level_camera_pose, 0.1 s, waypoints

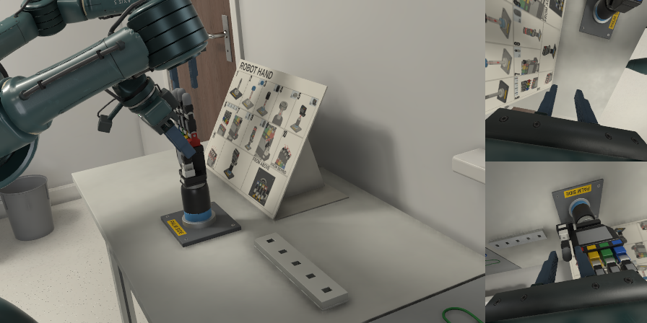R -150 365 1064, 45 87 21, -42 0 91, 34. L -168 312 1368, 0 100 0, -91 1 -42, 34. Base. Camera 567, -4 36 93, 99 10 0
R463591516545587521458500591034 L458578592500600500409501458034 B500500500

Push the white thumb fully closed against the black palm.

R461591517545587522458499591034 L458578592501600500409501459034 B499500500
